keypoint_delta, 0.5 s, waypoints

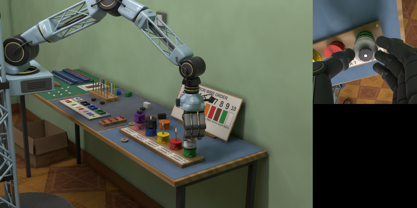R 149 701 1789, 0 100 0, 24 0 -97, 38, tips 0 -32 176, 30 29 178, 0 30 178, -30 29 178. Base. Camera 821, 0 31 95, 100 -1 0

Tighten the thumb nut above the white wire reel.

R499500499456500466544500533t500500500i500499500m500500500r500499500
